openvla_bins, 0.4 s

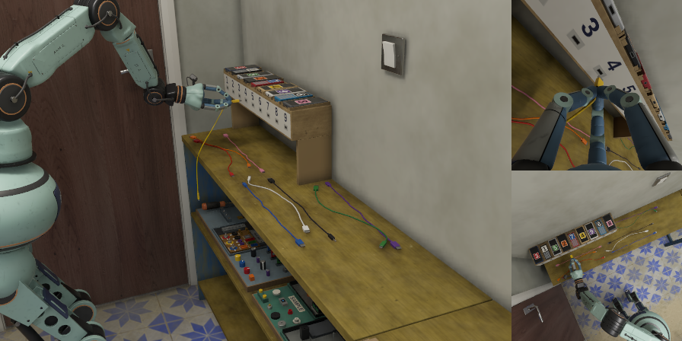R -99 -239 1998, 95 10 31, 32 -10 -94, 0, tips 0 -6 148, 5 3 147, -6 5 147. Base. Camera 1460, -5 -93 -37

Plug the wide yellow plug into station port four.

133 127 131 131 128 128 0 128 128 128 128 128 128 128 128 128 128 128 128
